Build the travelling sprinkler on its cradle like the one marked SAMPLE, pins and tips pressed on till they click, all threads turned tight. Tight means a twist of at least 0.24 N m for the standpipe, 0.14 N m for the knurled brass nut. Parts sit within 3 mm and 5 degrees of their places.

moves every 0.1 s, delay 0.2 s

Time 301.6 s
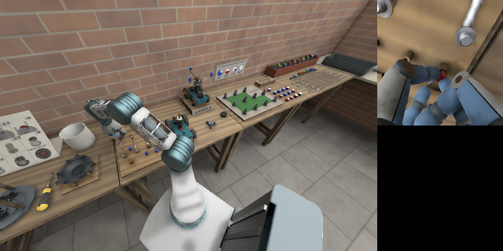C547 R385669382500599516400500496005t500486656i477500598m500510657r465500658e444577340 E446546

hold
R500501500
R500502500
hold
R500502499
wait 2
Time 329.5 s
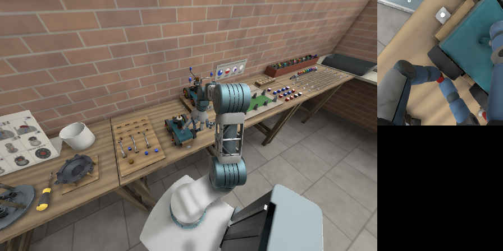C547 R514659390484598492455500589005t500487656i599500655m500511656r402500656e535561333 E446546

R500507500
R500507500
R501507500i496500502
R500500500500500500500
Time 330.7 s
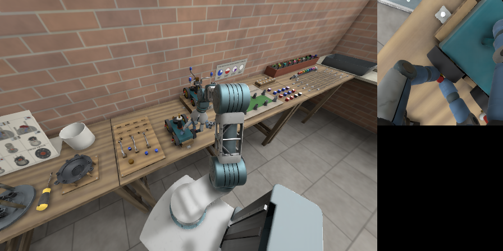C547 R514661390484598493454499589005t500487656i602500654m500511656r402500656e535562334 E446546

Rt500497500i500500501m500504500
Rt500497499i499500501
Ri499500501
Rt500500499i499500500m500501500
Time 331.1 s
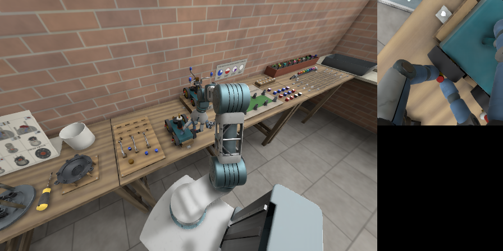C547 R514661390485599493455499589009t500485657i603500653m500513657r402500656e535562334 E446546

Rt500501500i498500501
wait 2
R500499501
R500497501499500500500i497500501
R501494500
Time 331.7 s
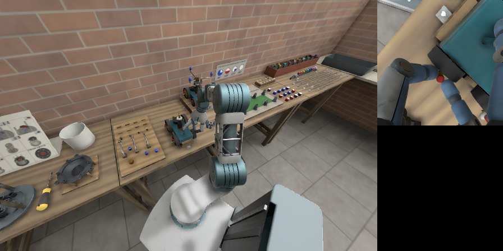C547 R514661390485599493455499589013t500484656i604500653m500515657r402500656e535562334 E446546

R501493500499501500500
R500494500499501500500
Ri503500499m500502500r497500498
R500499501t500498501i511500494m500503501r486500492
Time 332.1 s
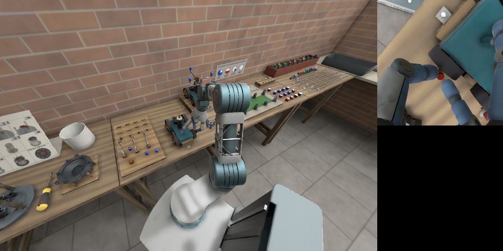C547 R514659390485598492455500589013t500484656i601500654m500515657r402500656e535561334 E446546

Ri514500491m500503501r485500491
R500500500t500498501i514500490m500503501r485500491
Rt500503501i515500488m500496501r483500488
Rm500495500
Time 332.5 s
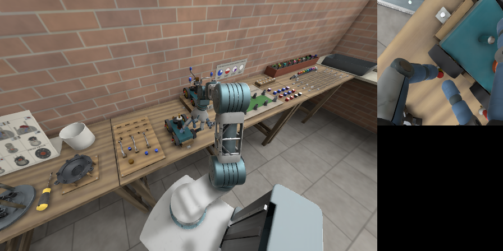C547 R514658391484598491456501590016t500482657i609500650m500517657r393500650e535561334 E446546

Rt500505500
Rt500506500i503500498m500494500
Rt500505500m500495500
Rt500505500m500495500
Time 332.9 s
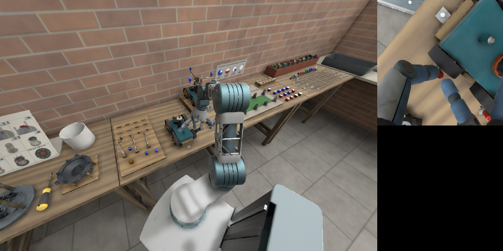C547 R514658391484598491456501590010t500485658i623500639m500514658r377500639e535561334 E446546

Rt500506500m500494500
Rt500507496i499500501m500490494r501500500
Rt500514492i497500503m500479487r503500502
Rt500514491i495500504m500478486r505500504
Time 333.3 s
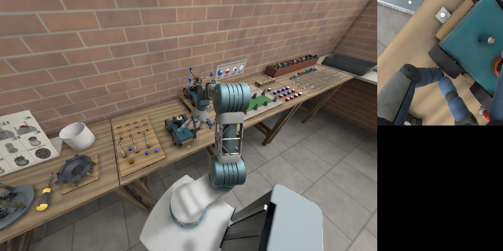C547 R514658391484598491456501590000t500491658i624500638m500509658r376500638e535561334 E446546

R500501500t500514492i495500504m500478487r505500504
R500504499t500515492i496500504m500477486
R500507499t500515491i493500505m500476485r504500503
R499510500499500501500t500516490i493500505m500475483r504500503
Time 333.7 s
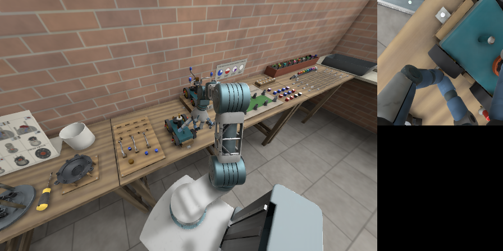C547 R514658391484598491456501590000t500493657i620500642m500507657r380500642e535561334 E446546

R499511500t500517489i496500503
R499513499t500518489i496500503m500473481r503500503
R500514498500499500500t500518489i497500502m500472480r503500503
Rt500519488m500472479r504500503
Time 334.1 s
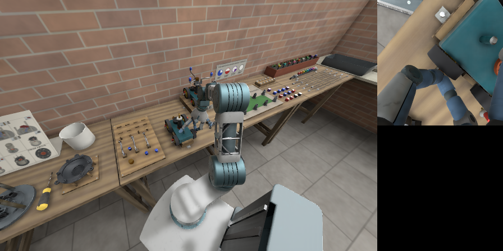C546 R514660391483598491455501590000t500494657i613500647m500506657r384500645e535562335 E446546

R498510499499500500500i497500502m500471479r504500503
R498510499t500520487m500470477
Rt500521486i498500501m500469476r503500502
R499507499i498500501m500468476
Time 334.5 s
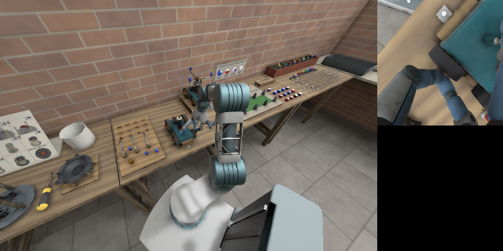C546 R514661391483598492455500589000t500494657i610500649m500506657r388500648e535562336 E446546

R500496499t500522485m500467474
R501483500i499500501m500466473r502500501
R501469501t500523484i499500501m500465472r502500501
R501465501t500524483i498500501m500464471r502500501
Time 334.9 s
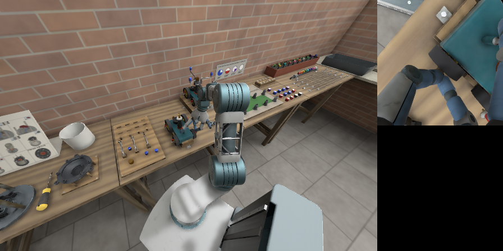C547 R514659390483598491455501589000t500494656i608500650m500506657r391500650e535562334 E446546

R501473501i498500501m500464470r502500501
R500483500t500525482i498500501m500463469r502500501
R500492500t500526482m500462468r502500501
Rt500526481i498500501m500461467r502500501
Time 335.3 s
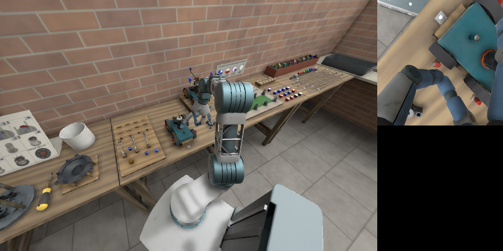C547 R515647391484598491455501589000t500494656i606500652m500506657r394500651e535559331 E446546

Rt500523483i493500504m500465471r508500504
Rt500517488i492500504m500473479
Rt500511492m500481486
Rt500495501i496500502m500496496r504500502
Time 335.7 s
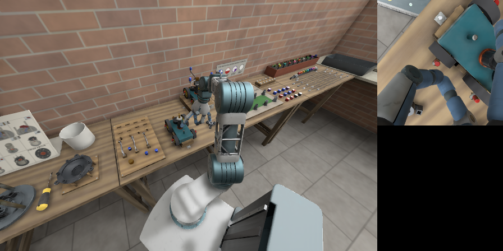C547 R515646391483598491455501589000t500494656i602500654m500506657r398500654e535559331 E446546

Rt500463509i497500501m500536509r503500501
Rt500426507i496500502m500575507r504500502
Rt500425501m500578503
Rt500450493
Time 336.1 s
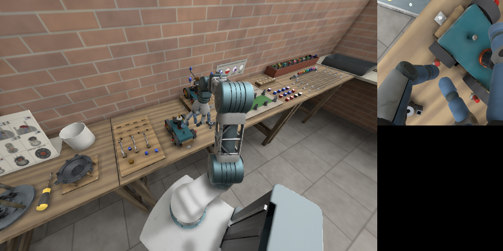C547 R515646391483598491455501589027t500474663i596500656m500520661r404500656e535559331 E446546

Rt500478493m500528492
Rt500490496m500516494
Rt500495498m500509496
R501500501t500506499i491500500m500496498r509500500
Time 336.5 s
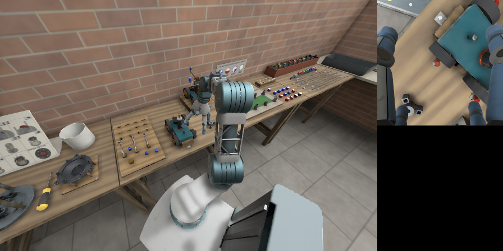C547 R515646391483598491455501589160t500409659i594500658m500588660r406500657e535559331 E446546

R506500505t500512499i488500500m500490499r512500500
R512501511501500499500m500490499r511500499
R522501520502501497500t500509499i490500499m500490499r511500499
R531502528503502497500t500511500i489500500m500489500r511500500
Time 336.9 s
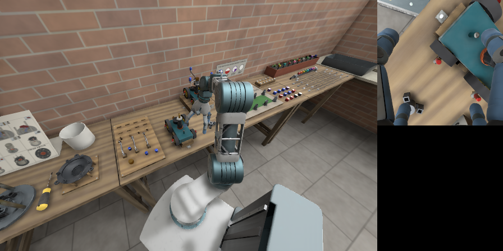C547 R517646392484598491455501589151t500415658i585500658m500586658r415500658e536559332 E446546

R537502533503502496500t500512500i489500500m500488500r513500500e510513519
R540503535503502496500t500512500i489500500m500488500r513500500
R540503536504501496500t500512500i489500500m500488500r512500500
R540503537504501495500t500512500i489500500m500488500r512500500
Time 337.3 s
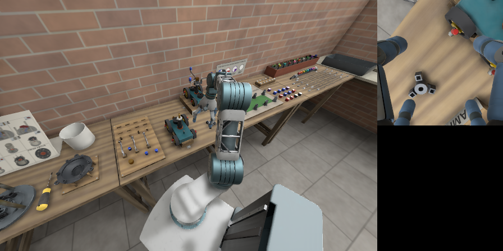C547 R530647405488599494457500590126t500428658i573500658m500573658r428500657e538563338 E446546

R540503537504502495500t500512500i489500500m500488500r512500500
R540504537504502495500t500512500i489500500m500488500r512500500
R540505537504502495500t500512500i489500500m500488500r512500500
R539507537505502495500t500511500i488500500m500488500r512500500e509529528
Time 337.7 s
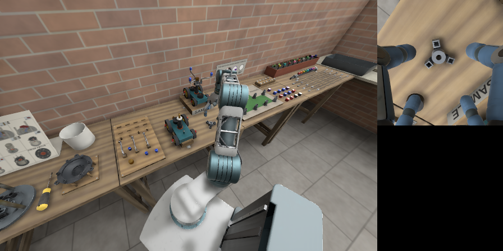C547 R548648420494600499459498591097t500443658i560500658m500559658r442500657e542570349 E446546

R538510537505502495500t500505500i488500500m500490500r505500500
R537513537504502496500t500504500i495500500m500495500r505500500
R531517535504502496500t500501500r502500500
R524520529504501496500t500508498i490500497m500490497r512500497
